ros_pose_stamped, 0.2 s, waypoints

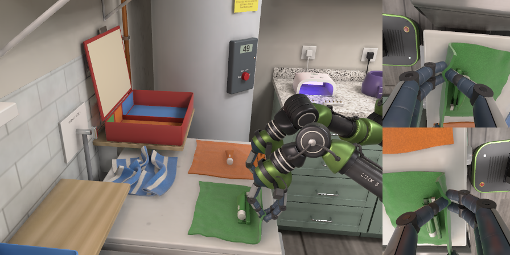R 456 -81 70, 7 0 -100, -100 0 -7, 0, tips 0 -5 142, 12 8 145, -12 8 145. L 457 88 71, 8 0 -100, 100 -1 8, 0, tips 0 6 145, 12 -8 147, -12 -7 147. Base. Camera 561 791 628, 11 -90 -42, -99 -13 1
right_pose: {position: {x: 0.4558, y: -0.0810, z: 0.0702}, orientation: {x: -0.707, y: 0.707, z: -0.024, w: 0.025}}
right_gripper: {position: 0.0000}
right_thumb: {thumb_x: 0.0000, thumb_y: -0.0052, thumb_z: 0.1421}
right_index: {index_x: 0.0115, index_y: 0.0082, index_z: 0.1449}
right_middle: {middle_x: -0.0115, middle_y: 0.0080, middle_z: 0.1451}
left_pose: {position: {x: 0.4575, y: 0.0876, z: 0.0708}, orientation: {x: 0.708, y: 0.705, z: 0.029, w: 0.029}}
left_gripper: {position: 0.0000}
left_thumb: {thumb_x: 0.0000, thumb_y: 0.0055, thumb_z: 0.1451}
left_index: {index_x: 0.0115, index_y: -0.0077, index_z: 0.1471}
left_middle: {middle_x: -0.0115, middle_y: -0.0069, middle_z: 0.1473}
base: {forward: 0.0000, left: 0.0000, turn_left: 0.000}

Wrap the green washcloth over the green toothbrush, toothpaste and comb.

right_pose: {position: {x: 0.4680, y: -0.0815, z: 0.0746}, orientation: {x: -0.706, y: 0.707, z: 0.017, w: -0.014}}
right_thumb: {thumb_x: 0.0000, thumb_y: 0.0026, thumb_z: 0.1384}
right_index: {index_x: 0.0115, index_y: 0.0003, index_z: 0.1416}
right_middle: {middle_x: -0.0115, middle_y: -0.0010, middle_z: 0.1411}
left_pose: {position: {x: 0.4694, y: 0.0881, z: 0.0755}, orientation: {x: 0.709, y: 0.705, z: -0.012, w: -0.013}}
left_gripper: {position: 0.0001}
left_thumb: {thumb_x: 0.0000, thumb_y: -0.0096, thumb_z: 0.1373}
left_index: {index_x: 0.0115, index_y: 0.0057, index_z: 0.1410}
left_middle: {middle_x: -0.0115, middle_y: 0.0073, middle_z: 0.1405}
base: {forward: 0.0001, left: -0.0001, turn_left: 0.000}
